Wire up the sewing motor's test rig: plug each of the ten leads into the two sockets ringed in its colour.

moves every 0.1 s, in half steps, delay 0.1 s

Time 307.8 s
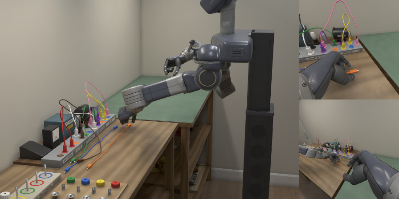C514 R526611850482570430402482507014t515526624i515567626m506544574r490541566l479539560e597629837 L471663800513579560598500478014t515473625i515433625m506457574r490460566l479461560e483606687

L500512506506506498500t501494498i501504499m500500499l500500499
L498520510506508498500t500498500i500502500m500500501l500499500
L498522506506506500500t501493498i501506499m500500499l500500499
R502498498 L500520502t501485496i502514496m500500497r500500497l500500498
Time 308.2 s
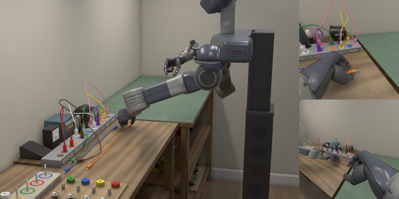C514 R526611850482570430402482507014t515526624i515567626m506544574r490541566l479539560e597629837 L471666802517576562597500474009t515470624i515435625m506457574r490460566l479461559e484609687

L500512498t500502501i500500501m500499500r499500500l500500501
L502504498t499507502i499495502m500500502r500500501l500500501
Lt499509502i499494502m500500502r500500502
Li499498500m500500501
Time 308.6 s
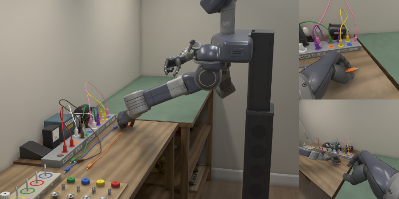C514 R526611850482570430402482507014t515526624i515567626m506544574r490541566l479539560e597629837 L471668802517576563596500474007t516468624i516436626m506456574r490460566l479461560e485611686

Lt499497500i500505500
Lt499495500
Li500506500
Lt499495500i501506500
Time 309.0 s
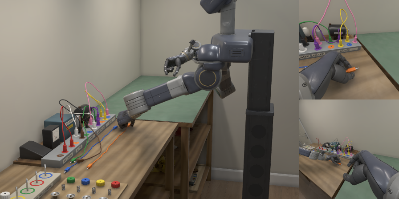C514 R526611850482570430402482507014t515526624i515567626m506544574r490541566l479539560e597629837 L471668802517576563596500474005t516468625i516439626m506456574r490460566l479461560e485611687

Lt499495500i501506500
Lt499499500i501504500
Lt500489496i502512495m500500499r500500499l500500499
Lt501478491i504522490m500500497r500500497l501500497
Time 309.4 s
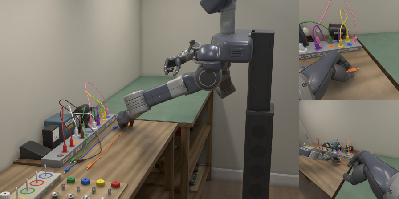C514 R526611850482570430402482507014t515526624i515567626m506544574r490541566l479539560e597629838 L471668802517576563596500474002t516466625i516442627m506456574r490460566l479461560e485611686

L502502498t502469486i505528485
Lt502470486m500500497r500500497
Li506528486m500500497r500500497l501500497
Lt502471487m500500497
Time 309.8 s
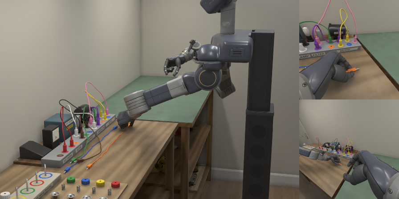C514 R526611850482570430402482507014t515526624i515567626m506544574r490541566l479539560e597629837 L471668802517576563596500474000t517464624i516444625m506456571r490460563l479461557e485612687

L500500498m500500497r500500497
Lm500500497r500500497l500500498
hold
Lm500500497r500499498l500499498
hold
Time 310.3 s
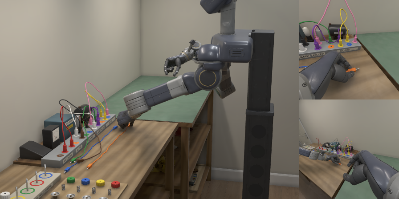C514 R526611850482570430402482507014t515526624i515567626m506544574r490541566l479539560e597629838 L471668802517576563596500474000t517465624i516444625m506456567r491460559l479461554e486612687

hold
L500498498m500499498r499499499l500499499
L500494498500502500500
L500480498496504500500t502474489i505525488m500499498r499499499e490472504
L500462496494508502500t501482494i503517493r500499499l500499499e482448508
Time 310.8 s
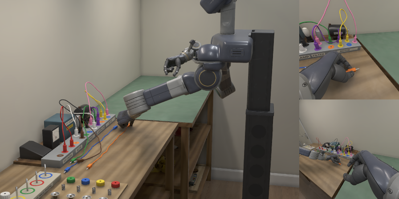C514 R526611850482570430402482507014t515526624i515567626m506544574r490541566l479539560e597629838 L471668802517576563596500473000t516464624i516444625m507455564r490459557l479459552e485611687

L500450496486518506500t500486495i502513495
L500446494476526508500r500499499
L500446492472534512500t501484494i503515494r500499499
L496450490470538516500t501485495
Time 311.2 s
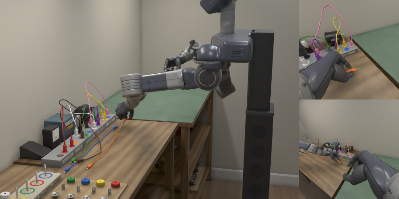C514 R526611850482570430402482507014t515526624i515567626m506544574r490541566l479539560e598629837 L470658801522585548591500458001t516465624i516443626m507455563r490458556l478458551e481594689

L494454490470538518500t501482494i503519493
L496458488472538520500t501484494i502517493
L494464486474540522500t501486496i502514495e506460514
L490468486474540524500e506470512
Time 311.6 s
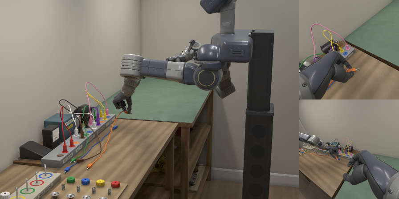C514 R526611850482569430402482507014t515526624i515567626m506544574r490541566l479539560e598629837 L469649798519596522575500434001t516465624i516443626m507455563r490457556l478458551e481576693

L486470488476538526500e506478512
L484474490480538528500t502485495
L480478490482540530500
L476482490484540532500
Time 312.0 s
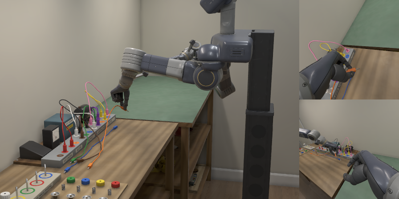C514 R526611850482570430402482507014t515526624i515567626m506544574r490541566l479539560e598629837 L464643795502600502552500415001t516465625i516443626m507455563r490457556l478458551e482570696

L470486492486538532500
L468488496488538532500e502496506
L468492498490538534500
L466496498492538536500
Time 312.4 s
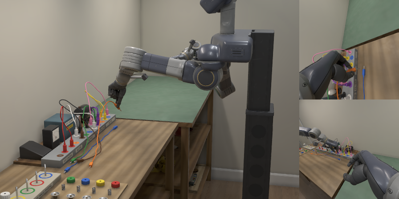C514 R526611850482570430402482507014t515526624i515567626m506544574r490541566l479539560e598629837 L456640794477597494525500403001t516465625i516443626m507455563r490457556l478458551e482569696

L464500498496538536500
L464502500500538536500
L466506500502538534500t501484494i503515494e494520488
L468510500504538534500t501486495i502514495e494522484
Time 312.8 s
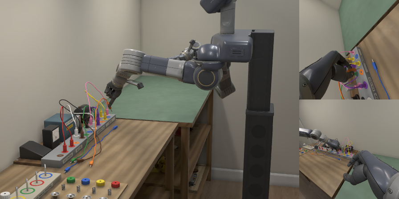C514 R526611850482570430402482507014t515526624i515567626m506544574r490541566l479539560e598629837 L447640795451587502496500400001t516465625i516443626m507455563r490457556l478458551e482571694

L470514500506538534500
L476520500508538534500
L484526498508532528500
L490532498508524520500
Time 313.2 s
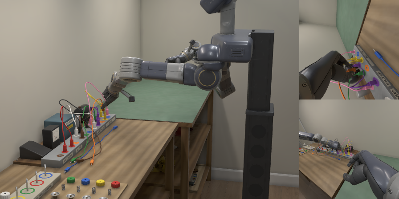C514 R526611850482570430402482507014t515526624i515567626m506544574r490541566l479539560e598629837 L440643796434572522468500405001t516464624i516443626m507455563r490457556l478458551e480578690

L494534498506514512500
L498530496502506506500
L502518496
L504508498
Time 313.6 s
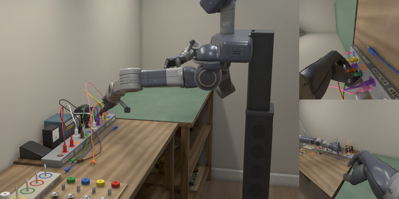C514 R526611850482570430402482507014t515526624i515567626m506544574r490541566l479539560e598629837 L438650796432566530459500409001t516464624i516443626m507455563r490457556l478458551e480588687

hold
hold
L502498496
hold
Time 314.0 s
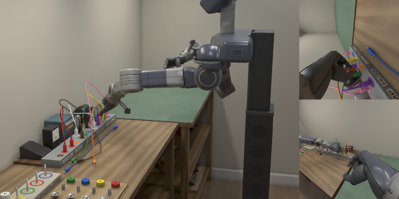C514 R526611850482570430402482507014t515526624i515567626m506544574r490541566l479539560e598629837 L439651797431566530459500409001t516464624i516443626m507455563r490457556l478458551e480589687

hold
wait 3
L504498498e500496504
Le500492506
hold
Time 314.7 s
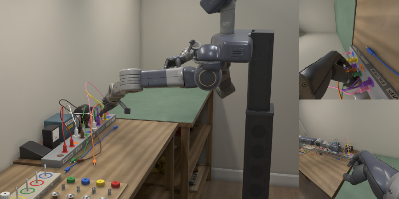C514 R526611850482570430402482507014t515526624i515567626m506544574r490541566l479539560e598629837 L439651796431566530459500409001t516464624i516443626m507455563r490457556l478458551e480588687

hold
hold
L504502496500502498500
L506506496498502496500
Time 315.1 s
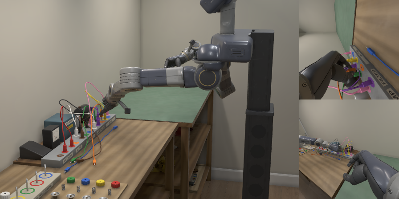C514 R526611850482570430402482507014t515526624i515567626m506544574r490541566l479539560e598629837 L439651797431566530459500409001t516464624i516443626m507455563r490457556l478458551e480588687

L504506498
L504506498
L504508498
L502510498
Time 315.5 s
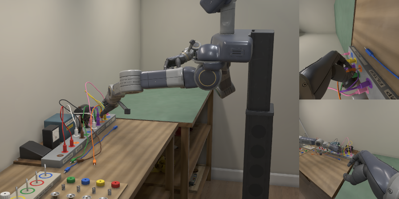C514 R526611850482570430402482507014t515526624i515567626m506544574r490541566l479539560e598629837 L439653797433568530459500409001t516464624i516443626m507455563r490457556l478458551e480590687

L502506498
hold
hold
hold
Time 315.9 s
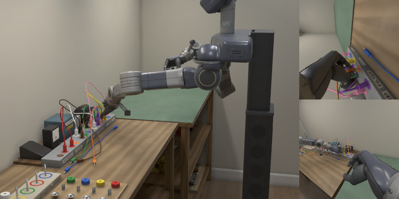C514 R526611850482570430402482507014t515526624i515567626m506544574r490541566l479539560e598629837 L439654797433568530459500409001t516464624i516443626m507455563r490457556l478458551e480591687

hold
L500502496492500490500t502480493i504521491
L498506496484500480500t502478491i504523489
L498510496482500478500t502477491i504524489
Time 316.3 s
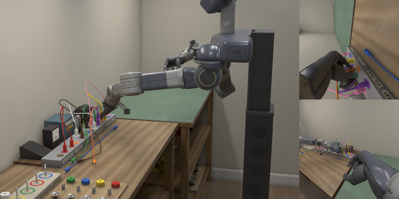C514 R526611850482570430402482507014t515526624i515567626m506544574r490541566l479539560e598629837 L439654796436572527459498409000t516464624i516443626m507455563r490457556l478458551e480592688

L498514494484498478500t503472488i505528486
L498520490488498486500t504468485i505533483
L496520488t505464481i506536478
L496522486t506460478i508540475
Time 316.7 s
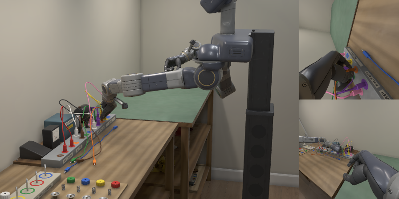C514 R526611850482569430402482507014t515526624i515567626m506544574r490541566l479539560e598629837 L439656796446581521459495409000t515464624i516443626m507455563r490457556l478458551e481594693

L496528484t507457474i510543471
L494532482t508456472i511545468
L494534482t508457473
L494532484
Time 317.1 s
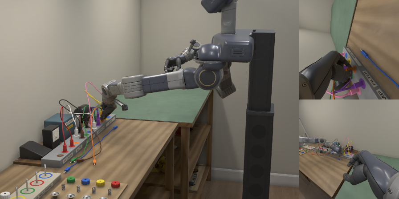C514 R527611850482570430402482507014t515526624i515567626m506544574r490541566l479539560e597629837 L439658795445581521459496409000t512457622i515437627m507455563r490457556l478458551e482596692

Lt510464476i512552466
hold
hold
hold
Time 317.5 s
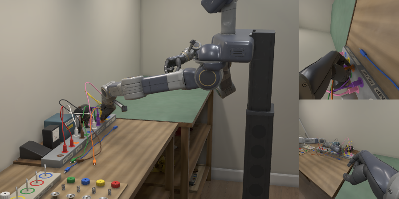C514 R526611849482570430402482507014t515526624i515567626m506544574r490541566l479539560e597629837 L438658794445581522459497409000t511453620i515434626m507455563r490457556l478458551e482597691

L498522494t510468479i512553469
L500518498496500500500t508477487i509545478m500500502r500501502l500501501
L504508504498500500500t505498499i504523493m500502506r500502506l501502505e500494510
L506498510t504514504i501505499m500503508r500503507l501502508e500488514
L502488508500500500500t504514503i500500499m500501508r500501507e500492508
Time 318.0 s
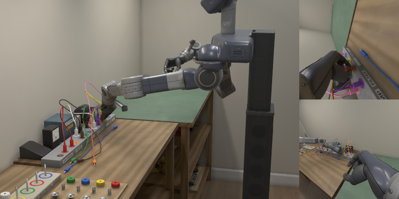C514 R526611850482570430402482507014t515526624i515567626m506544574r490541566l479539560e597629838 L439658795446581522459497409000t512459622i515438626m507456566r490459559l479460554e482596692

L500478504502500498500t503512502e500490502
L500468500504498498500t501507501m500499504r500499503l500500502
L498470498504500498500t500501500r500500502
L498480498502500498500
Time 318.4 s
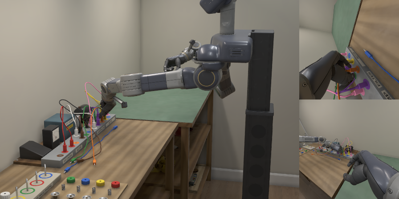C514 R526611850482570430402482507014t515526624i515567626m506544574r490541566l479539560e598629838 L439654797447582523459499409011t516472624i515436625m507457574r490460565l479461559e481594692

L500490498
L500494500t500499500
hold
hold
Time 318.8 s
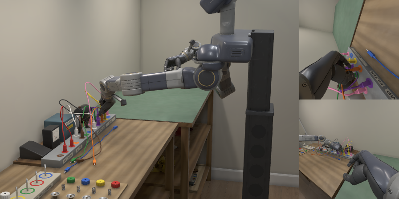C514 R526611850482570430402482507014t515526624i515567626m506544574r490541566l479539560e598629838 L438652797448582523459499409009t515470624i515436625m507457574r490460566l479461560e481593692

Lt499496500i500504500
hold
Lt500496500i501505500
Lt500496500i500505500
Lt500496500i500505500
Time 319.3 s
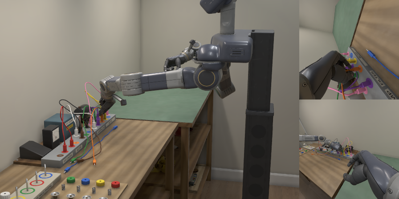C514 R526611850482570430402482507014t515526624i515567626m506544574r490541566l479539560e598629837 L438652797448582523459500409004t515467624i516440625m507456574r490460566l479461560e481593692

Lt500496500i501505500
Lt500496500i501505500
Lt500499500i500501500
Lt501493498i501508497m500500499r500500499l500500499
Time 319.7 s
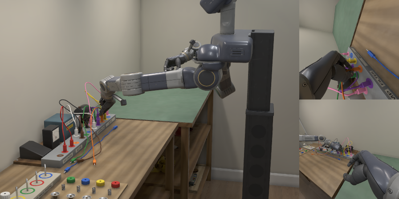C514 R526611850482570430402482507014t515526624i515567626m506544574r490541566l479539560e598629837 L438652797448582523459500409000t515463624i516444626m507456574r490460566l479461560e481593692

Lt502484494i503517493m500500497r500500497l500500497
L502500496t502478491i504523490
L502506496m500500497r500500497
L502514494i503523490m500500497r500500497l501499498
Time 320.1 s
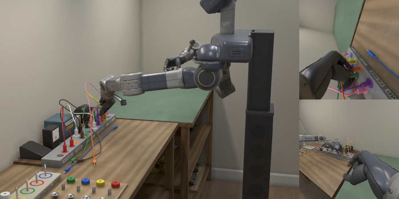C514 R526611850482570430402482507014t515526624i515567626m506544574r490541566l479539560e598629837 L438652797447582523459500409000t515462624i517446626m507456572r490460564l479461557e481593692

L502520494t503478491i504524489m500500497l501499498
L502526492m500500497r500500497l501499498
L502530492i504523489m500500497r500500497l500500498
L502536490t505478491m500500497l500500498
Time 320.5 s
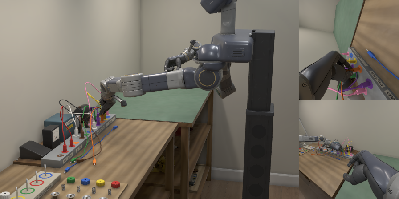C514 R526611850482570430402482507014t515526624i515567626m506544574r490541566l479539560e598629837 L438652797447581524459501409000t512461624i516448625m507456568r490460561l479460555e481595692

L502540488m500500497r500499497l500500498
L502542486
L504544484m500499498l500499498
L504548484
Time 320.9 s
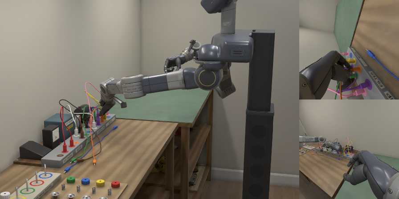C514 R526611850482569430402482507014t515526624i515567626m506544574r490541566l479539560e597629838 L438653797447581525459502409000t511460623i517448625m507456565r491459558l479459553e482596692

L504550484m500499498r499499499
hold
hold
Lr500498499
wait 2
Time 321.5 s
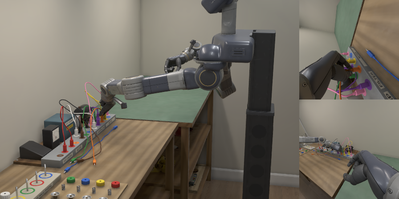C514 R527611850482570430402482507014t515526624i515567626m506544574r490541566l479539560e597629838 L438653797446580526459502409000t511460623i517448625m507455563r490457556l478458551e482597692

Lt506482493i503519491m500500501r500500501
L504546486t505494498i501506497m500500502r500500503l500501501
L502538486494500496500t504508501i499492500m500501506r500502507l501502505
L502530488t504512501i498488500m499501511r500503508l501502508
L502504496498500500500t511515503i499490499r500502506e500492500
L504486500502500502500t512510502i500495499r500501503e498486498
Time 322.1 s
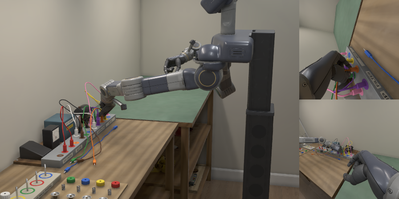C514 R526611850482570430402483507014t515526624i515567626m506544574r490541566l479539560e597629838 L438656796447581525460501409001t507464623i515439625m507456569r490459562l479461556e482598691

L504470500504500504500t503504500i500497500m500500501r500500503e496482496
L508470498t499500500r500500502l500500501
L516464492r500500501
L524454488t498500500
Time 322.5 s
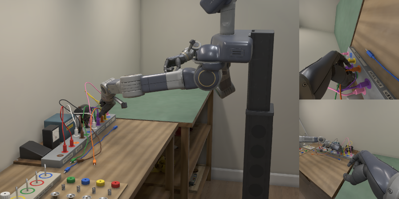C514 R526611850482570430402482507014t515526624i515567626m506544574r490541566l479539560e598629838 L438652797446580526459502409014t517473624i515434625m506456574r490460566l479461559e481594690

L538442484
Re496500500 L550436480t500501500e494432470
L556438480e498430476
L554450482e502440482
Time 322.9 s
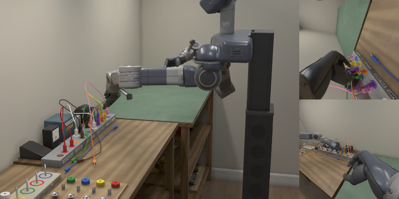C514 R526611850482569430402482507014t515526624i515567626m506544574r490541566l479539560e597629837 L446640794446580526459502409014t515473624i515433625m506456574r490460566l479461560e479582684

L536470488e504460486
L516488492
hold
L502498498
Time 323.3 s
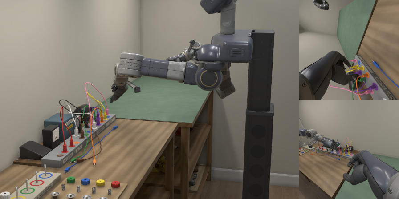C514 R526611850482569430402482507014t515526624i515567626m506544574r490541566l479539560e597629838 L454633791446580526459502409014t515473624i515433625m506456574r490460566l479461560e480572681

hold
L504498498
hold
hold
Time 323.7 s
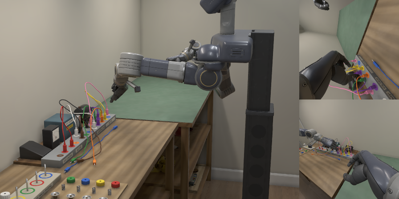C514 R526611850482570430402482507014t515526624i515567626m506544574r490541566l479539560e597629838 L454633791446580526459502409014t515473624i515433625m506456574r490460566l479461560e480572681

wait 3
L500500498
hold
L502500498
hold
hold
B500501497
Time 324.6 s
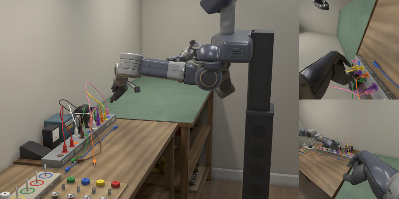C514 R526611850482570430402482507014t515526624i515567626m506544574r490541566l479539560e597629837 L454633792446580526459502409014t515473624i515433625m506456574r490460566l479461560e480572681

B499502487
B499504472
B498507458
B498509447
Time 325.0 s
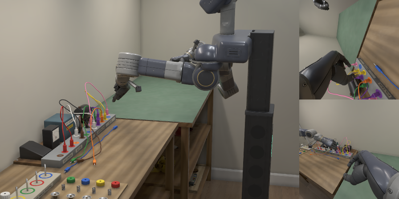C514 R533611852478570431402483513014t515526624i515567626m506544574r490541566l479539560e602629836 L458633798448580529454502411014t515473624i515433625m506456574r490460566l479461560e478572684

B498510438
B498511432
B497512430
B497512430
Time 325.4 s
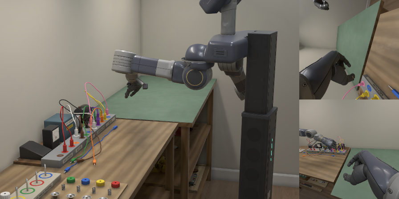C514 R559611855465570437407482532014t515526624i515567626m506544574r490541566l479539560e622629827 L474633817454580538438502422014t515473624i515433625m506456574r490460566l479461560e472572701

B498511433
B498510439
B498508449
B498506461
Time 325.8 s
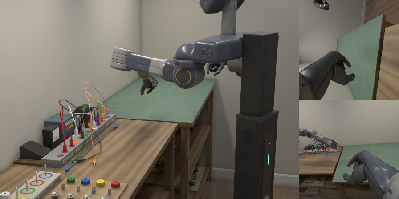C514 R585611853453570445415482550014t515526624i515567626m506544574r490541566l479539560e641629812 L494633832463580547423502436014t515473624i515433625m506456574r490460566l479461560e469572720

B499504474
B500502488
hold
hold
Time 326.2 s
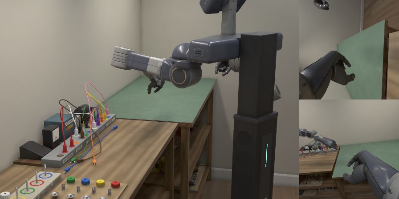C514 R593611851450569448419482555014t515526624i515567626m506544574r490541566l479539560e649629805 L502633837466580549419502441014t515473624i515433625m506456574r490460566l479461560e469572728

hold
hold
L500498496500498500500
L498498496498496498500
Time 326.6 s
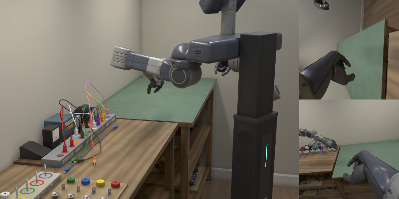C514 R593611851450569448418482555014t515526624i515567626m506544574r490541566l479539560e649629806 L501633837466580549420502441014t515473624i515433625m506456574r490460566l479461560e469572728

L496498494494486494500
L494496492490474490500
L488496488488464486500
L482498484486458482500e520456512
